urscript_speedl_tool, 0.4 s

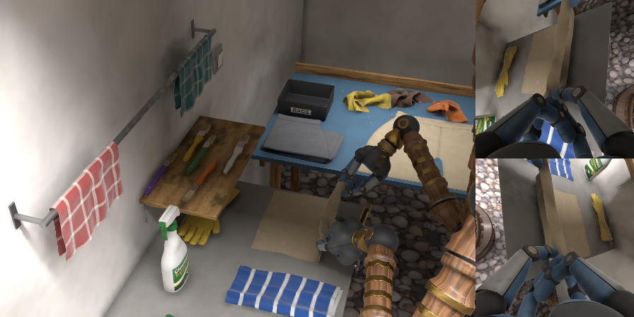R 328 1212 1470, -68 66 -33, -44 0 90, 0, tips 0 -4 174, -27 0 110, 0 12 179, 15 0 140. L 248 1213 1249, -33 65 68, 90 0 44, 0, tips 0 5 175, -27 0 110, 0 -14 180, 12 0 140. Base. Camera 2206, -1 59 81, 100 1 0

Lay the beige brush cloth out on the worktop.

speedl(in_tool([-0.057, -0.036, 0.003, 0.00, -0.07, 0.00]), a=5) # right
rq_move(255) # right
set_thumb([0.000, 0.000, 0.000]) # right
set_index([0.000, 0.000, 0.000]) # right
set_middle([0.000, 0.000, 0.000]) # right
set_ring([0.000, 0.000, 0.000]) # right
speedl(in_tool([-0.056, 0.035, 0.004, 0.00, -0.07, 0.00]), a=5) # left
rq_move(255) # left
set_thumb([0.000, 0.000, 0.000]) # left
set_index([0.000, 0.000, 0.000]) # left
set_middle([0.000, 0.000, 0.000]) # left
set_ring([0.000, 0.000, 0.000]) # left
set_base([0.000, 0.000, 0.000])
